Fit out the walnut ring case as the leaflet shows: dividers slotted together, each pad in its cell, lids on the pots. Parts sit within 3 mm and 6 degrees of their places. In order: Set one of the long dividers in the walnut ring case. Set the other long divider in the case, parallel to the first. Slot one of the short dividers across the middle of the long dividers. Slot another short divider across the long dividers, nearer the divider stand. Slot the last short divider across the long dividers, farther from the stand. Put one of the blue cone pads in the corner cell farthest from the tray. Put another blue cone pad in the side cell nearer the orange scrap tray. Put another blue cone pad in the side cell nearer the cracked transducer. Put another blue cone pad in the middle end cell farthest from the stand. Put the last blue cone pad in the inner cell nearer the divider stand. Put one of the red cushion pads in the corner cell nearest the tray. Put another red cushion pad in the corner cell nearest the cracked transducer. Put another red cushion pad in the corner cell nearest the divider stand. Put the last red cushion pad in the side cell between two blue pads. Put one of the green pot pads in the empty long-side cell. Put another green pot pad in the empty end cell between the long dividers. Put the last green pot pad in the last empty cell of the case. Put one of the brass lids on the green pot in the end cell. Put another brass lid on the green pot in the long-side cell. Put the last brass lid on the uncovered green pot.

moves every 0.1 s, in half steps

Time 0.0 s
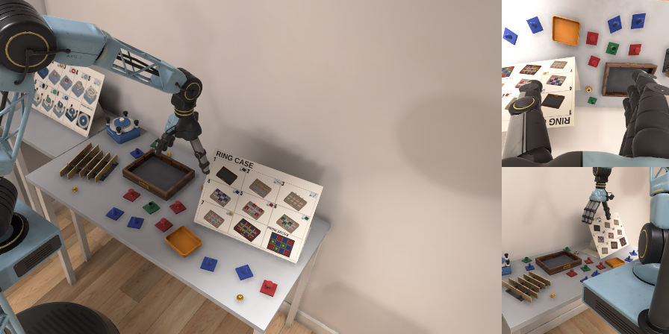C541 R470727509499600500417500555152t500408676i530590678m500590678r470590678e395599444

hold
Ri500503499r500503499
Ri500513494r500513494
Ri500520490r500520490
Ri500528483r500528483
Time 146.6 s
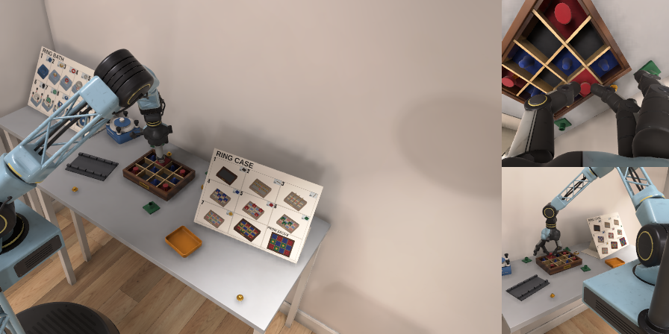C541 R437785575507599507476495597016t500479676i530594676m500519678r470595677e435640482

R510516501497500518500
R512514502497500516500
R506514502
R504510501
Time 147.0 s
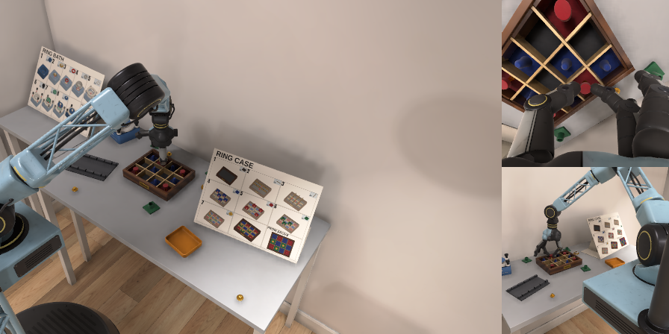C541 R439787576498600506477494597016t500479676i530594676m500519678r470595677e442648480

R500504500
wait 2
R500500500
hold
Rt500504499m500493498
R500502500t500499500m500499500
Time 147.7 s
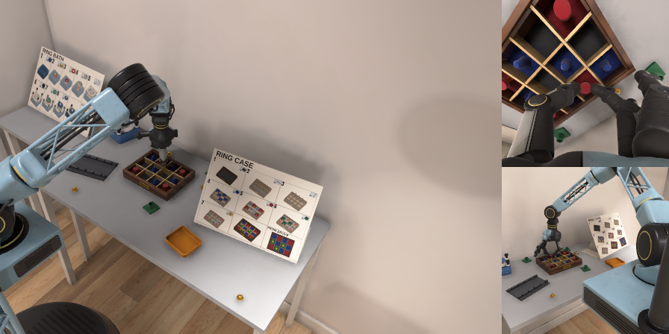C541 R439788576499600506477494597017t500479676i530594676m500519678r470595677e442648480

Rm500501500
hold
Rt500499500m500500499
R500498500t500498500i500502499m500501499r500502499
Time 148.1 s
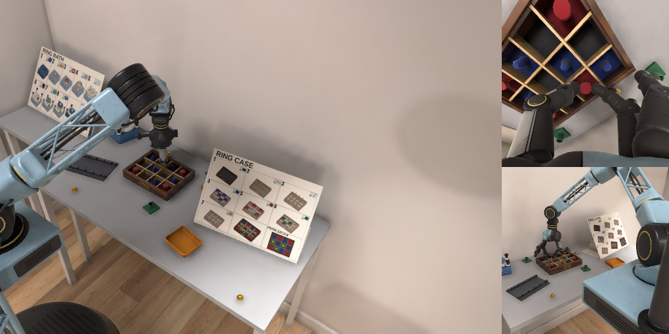C541 R439788576499600506476494597019t500479676i530594676m500521678r470595676e442648480

R500494500t500496500i500504498m500502500r500504498
R501486498t500495500m500502500
R499476497t500497500m500501500
R500464500t500499500i500507497r500507496e498486487
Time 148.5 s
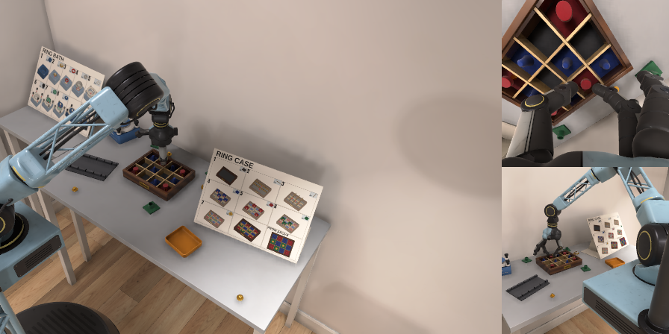C541 R439786575499600506477494597025t500475676i530597674m500523678r470598675e442647479

R499458502i500517491r500516491
R500460500i500516491r500516490
R498470499i500515490r500516489
R500484500i500512491r500512491
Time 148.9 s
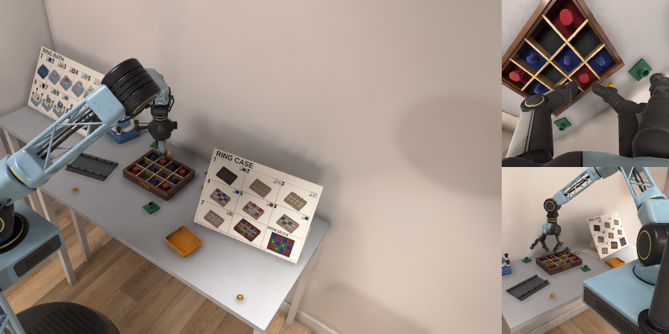C541 R438778576499600506477494597025t500474676i530616664m500523678r470617663e440643476

Ri500509493r500509493
Ri500506495r500505496
Rr500502498
R499496496t500498500m500503500
R498484485500506500500t500495500m500506500
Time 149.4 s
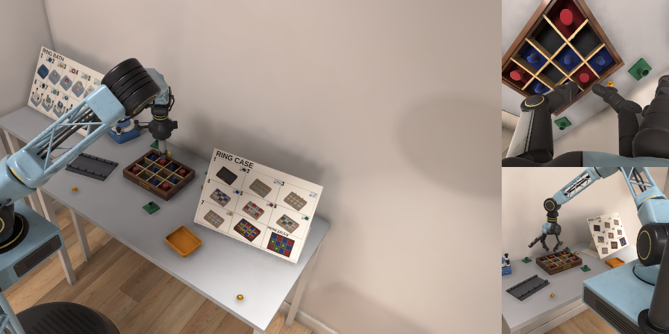C541 R439778576498600506477494597026t500474676i530624658m500523678r470623659e440643476

R499468470500516500500t500491500m500509500r500503497
R498466447500532500500
R497472430500548500500e468440455
R496484419499558502500e461440457
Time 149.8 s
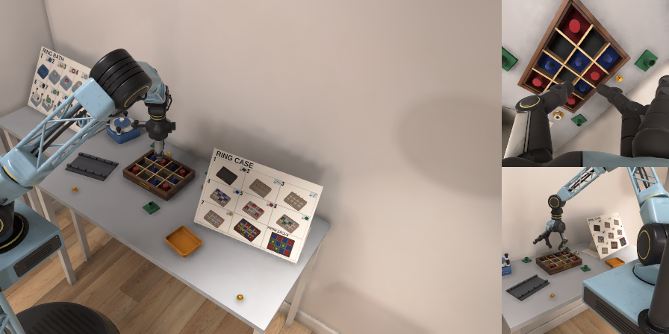C541 R438772568500600506492494599041t500467676i530624657m500531678r470622659e435633469

R496488419499562502500e455442463
R496494424497564501500e452446473
R495498427497564501500e454450479
R497502430499564502500e455456484
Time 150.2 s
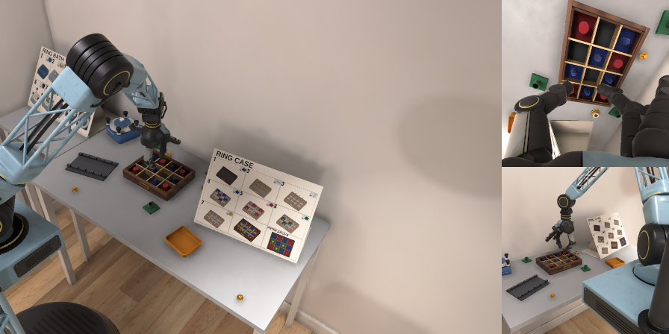C541 R438770550502600505540494591043t500465676i530624657m500532678r470622659e426622463

R497504430500564500500e454460486
R497504430500564500500
R497508430497564501500
R499512430497564501500
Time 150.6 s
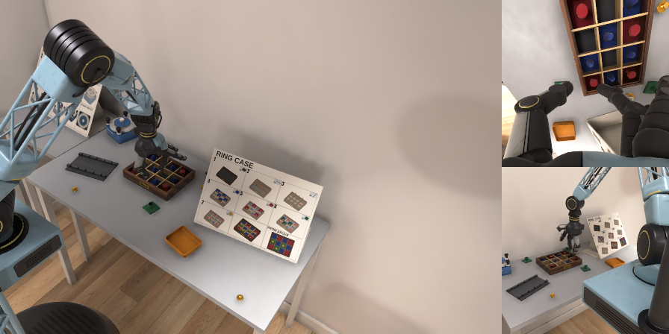C541 R437771536504600504576494564043t500465676i530624657m500532678r470622659e417614460

R497518430499564502500
R495526427500562500500
R497534428500560500500
R497544441497554501500
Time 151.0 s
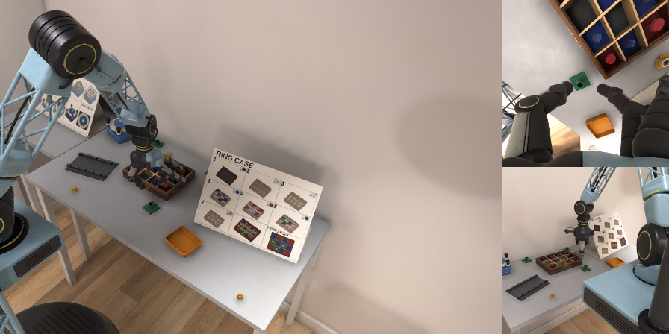C541 R436776522505600502597494525043t500465676i530624657m500532678r470622659e410610461

R499550456497544501500e506512529
R499544475498526499500e512516529
R500534487e509514524
R499518496
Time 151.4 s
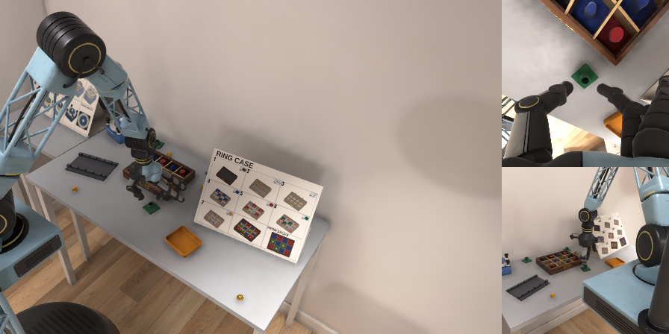C541 R436785515505600500600495504043t500465676i530624657m500532678r470622659e412613466

hold
R499500502500500500500
hold
hold
hold
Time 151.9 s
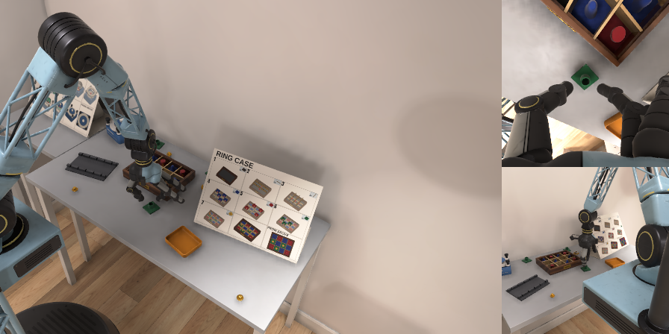C541 R436786515505600500600495504043t500465676i530624657m500532678r470622659e412613467

R501510498t500502500m500499500r500502498
R503520499t500505500m500495500
R502530501500502500500
R501532503t500505500m500496500r500503497
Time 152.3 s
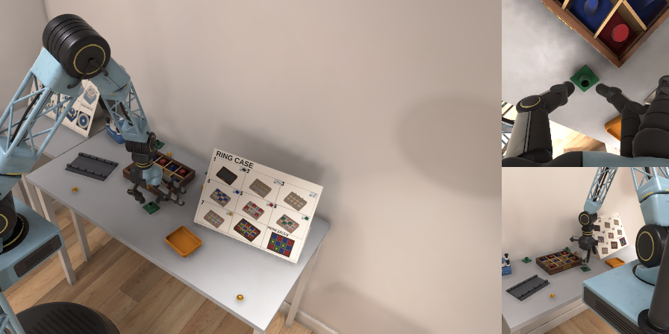C541 R437789515505600500600495504037t500469676i530624657m500529678r470621660e413615470

R500526500t500505500m500496500
R500518500t500505500m500496500
Rt500505500m500496500
R500502500t500505500m500496500
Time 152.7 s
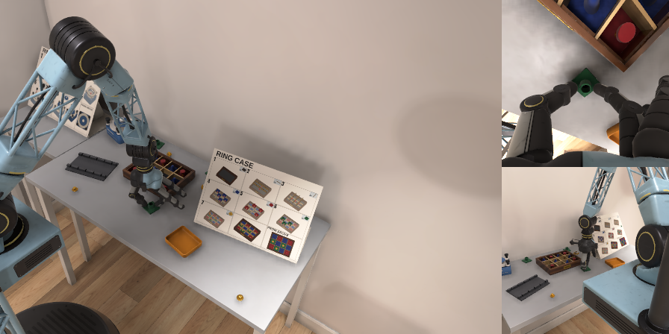C541 R436793515505600500600495503027t500474676i530624657m500524678r470621660e415618473

Rt500504500m500496500
Rt500504500m500496500
Rt500504500m500496500
Rt500501500m500499500
Rt500503499i500498502m500494498r500502498
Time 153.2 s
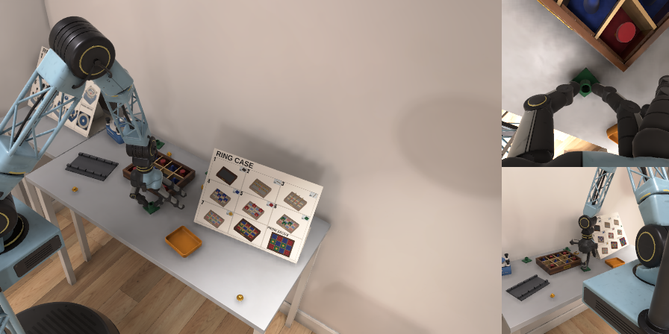C541 R437793515505600500600495503020t500478676i530624657m500521678r470621660e414618473

Rt500506498i500493506m500489496r500499501
Rt500508497m500487495r500495504
R500488500i500492506r500493506
R500468500t500509497i500492506m500488496r500492506
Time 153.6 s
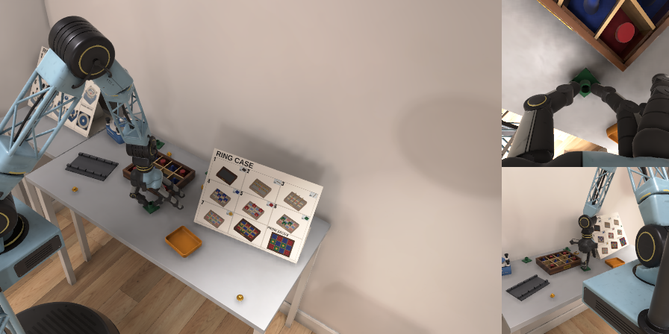C541 R437793515505600500600495503017t500479676i530617663m500519677r470616664e414617473

R496442511498496499500i500492506r500493505
R490422532494492500500i500492505
R481420561490488499500i500492505r500499501e469476484
R471436587487486500500i500492505
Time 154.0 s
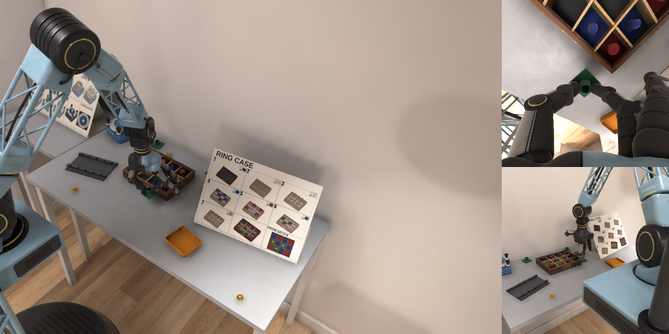C541 R434777523506600496599494510017t500479676i530606671m500520678r470607671e408611467

R465460606485484500500i500492505r500501499
R461484618484484499500
R463504614486486498500
R467520599489488496500i500499500r500497502
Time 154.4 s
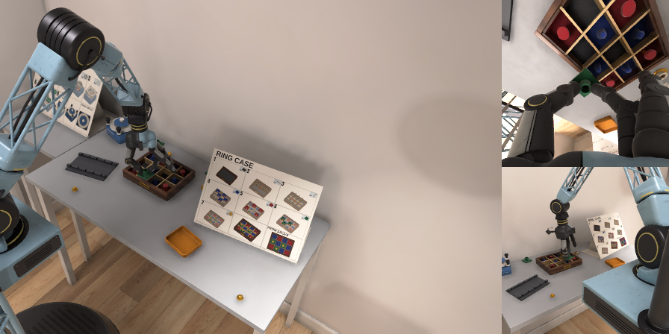C541 R427775545508599486598495520017t500479676i530600675m500520678r470607670e406616480

R478530573492490498500e511544566
R485534541
R495528517i500497501
hold
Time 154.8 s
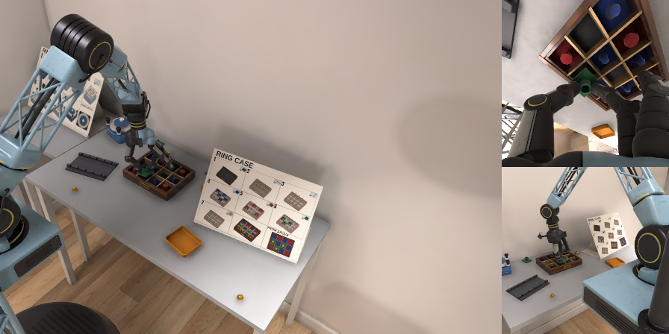C541 R425781553509598484597495524017t500479676i530598675m500520678r470604672e408623491

hold
R500500500i500497501r500501499
hold
R500502500r500500499
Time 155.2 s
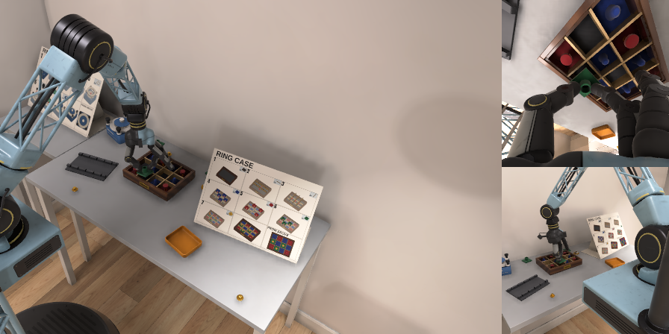C541 R424781553509598484597495524017t500479676i530595676m500520678r470605672e408624491

R500512500502500501500r500497501
R499520502504500499500r500496502
R498518508r500494503
R496508511
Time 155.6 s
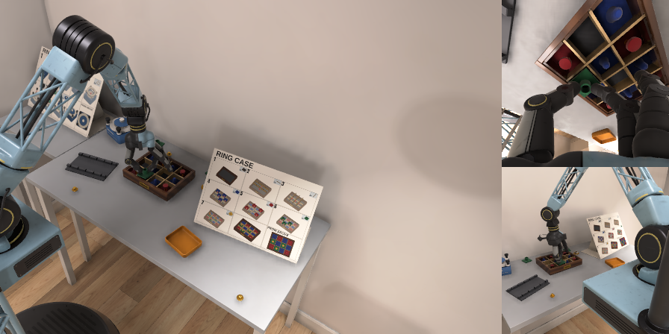C541 R424784554509599486597494524017t500479676i530594676m500520678r470600674e409625492

R500506508506500502500r500495502
R502510501511500504500
R502512494518500503500m500487496r500497501
R502514494520500504500
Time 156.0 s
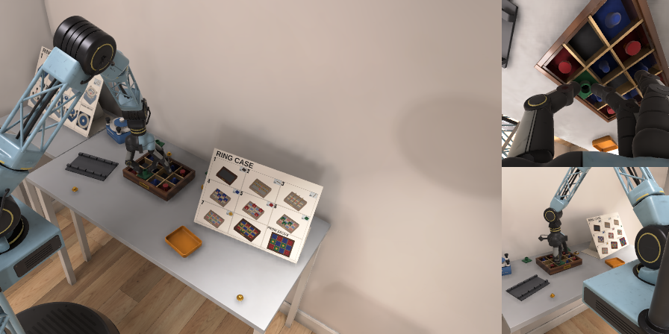C541 R424786555508600494597494523017t500479676i530594676m500520678r470595676e410624491

R503512490518500503500
R503510490515500505500
R502506494510500503500
hold
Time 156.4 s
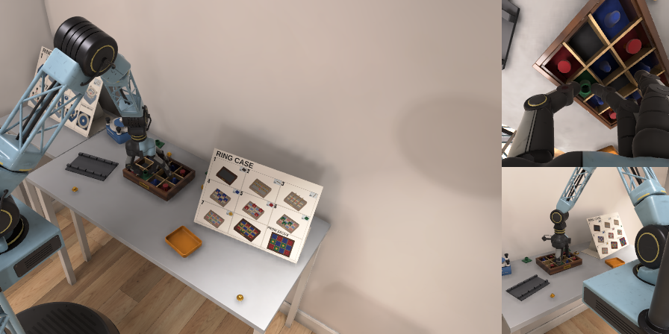C541 R425788553505600503597494523017t500479676i530594676m500520678r470595676e412623487

hold
hold
R501500498t500504499m500493498
Rt500499500m500499500
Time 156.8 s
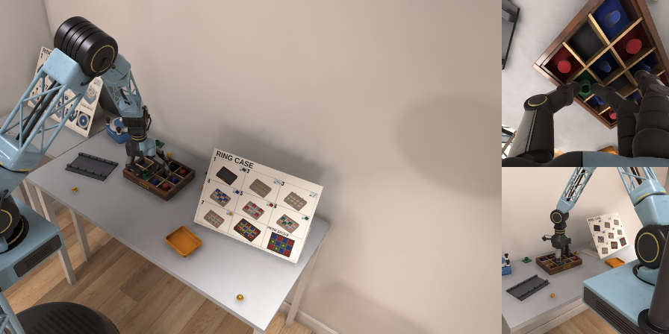C541 R425788553505600503597494523018t500479676i530594676m500520678r470595676e412623487

Rm500501500
Rt500499500
Rt500499500m500501500
R500496500t500498500
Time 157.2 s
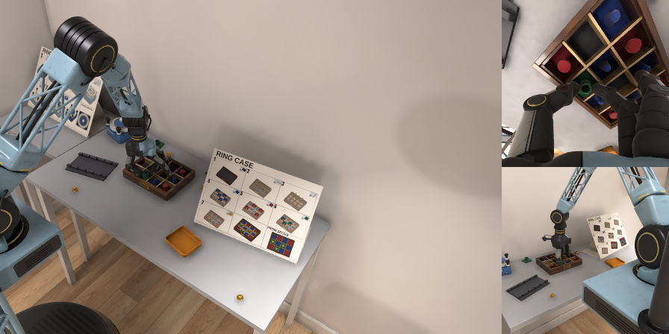C541 R425788553505600503597494523021t500478676i530594676m500522678r470595676e412623487

R500490500t500496500m500502500
R500482500t500496500m500502499
R500472500i500509496r500509496
R500462500t500499500i500519490m500501500r500517491
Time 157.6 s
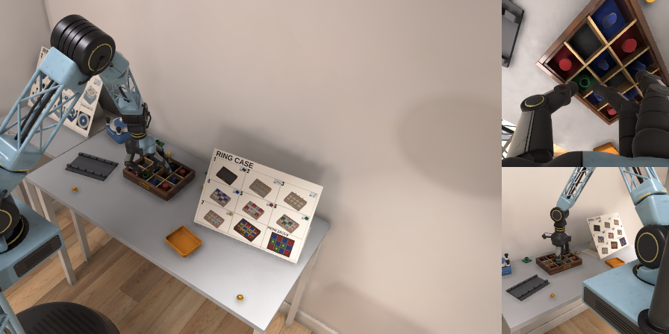C541 R425784553505600503597494523026t500474676i530599674m500524678r470599674e411621485

R500458500i500520489r500517490
R498462499i500516489r500516489e496482474
R500476500i500511491r500514489
R500490500i500505496r500511492
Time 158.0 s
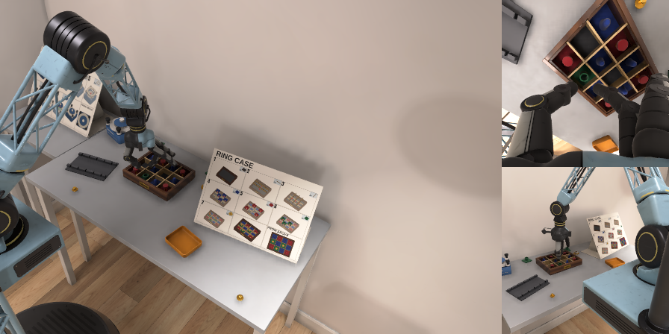C541 R425777553505600503597494523027t500474676i530616665m500524678r470619661e410618480

Ri500505496r500507495
Rr500503497
Ri500505496
R508492500t500496500i500505496m500503500r500501499
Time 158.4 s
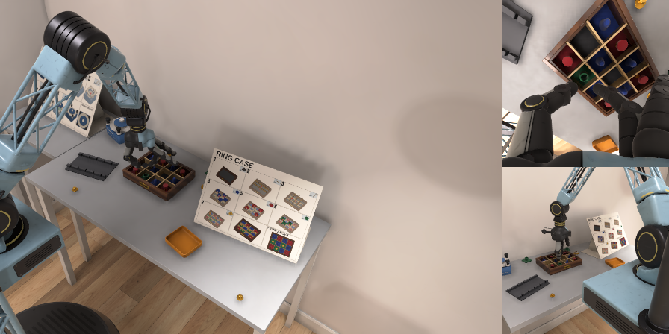C541 R425777553505600503597494523027t500474676i530621660m500524678r470621661e410618480

R524476505502502501500t500493500m500507500r500503497
R551464512504508499500t500492500m500508500r500503497
R580466519511514497500r500505496
R603476526516522496500r500503497
